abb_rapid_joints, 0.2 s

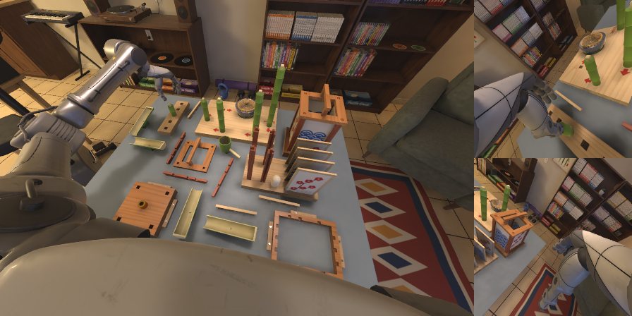R joints 8 93 30 128 96 -86 33, 472 -439 416, 0 0 -100, 99 17 0, 104, tips 9 -10 133, 25 112 135, 6 113 135, -11 113 131. L joints 41 61 -23 84 76 -68 -10, 720 459 151, 0 -1 -100, -88 48 0, 54, tips 13 -16 134, 25 -86 135, 6 -86 135, -11 -86 132. Torso joints 689. Base. Head 12 55. Camera 125 15 597, 56 12 -82, 21 -98 0
T_ROB_R: MoveAbsJ [8.5,93.0,29.7,127.8,96.3,-86.0,33.3], vmax, fine, tool0;
T_ROB_R: g_MoveTo 103.7;
T_ROB_R: Set_thumb [8.7,-10.1,133.0];
T_ROB_R: Set_index [24.9,112.3,134.9];
T_ROB_R: Set_middle [6.5,112.7,135.3];
T_ROB_R: Set_ring [-11.4,113.2,131.3];
T_ROB_L: MoveAbsJ [40.9,60.8,-23.3,84.3,75.7,-68.4,-10.1], vmax, fine, tool0;
T_ROB_L: g_MoveTo 53.8;
T_ROB_L: Set_thumb [12.8,-15.7,134.1];
T_ROB_L: Set_index [24.7,-85.8,135.3];
T_ROB_L: Set_middle [6.5,-85.5,135.1];
T_ROB_L: Set_ring [-11.1,-85.6,131.7];
Set_torso [689.5];
Set_base [0.0,0.0,0.0];
Set_head [11.9,55.0];

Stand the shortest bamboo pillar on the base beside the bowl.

T_ROB_R: Set_thumb [8.8,-9.9,133.1];
T_ROB_R: Set_index [24.9,112.2,134.9];
T_ROB_R: Set_middle [6.5,112.7,135.4];
T_ROB_R: Set_ring [-11.4,113.0,131.4];
T_ROB_L: MoveAbsJ [42.8,60.5,-22.8,77.3,82.5,-70.7,-24.6], vmax, fine, tool0;
T_ROB_L: g_MoveTo 53.5;
T_ROB_L: Set_thumb [13.1,-15.9,133.8];
T_ROB_L: Set_index [24.8,-86.0,135.2];
T_ROB_L: Set_middle [6.4,-86.1,135.1];
T_ROB_L: Set_ring [-11.1,-85.8,131.7];
Set_head [12.0,55.0];
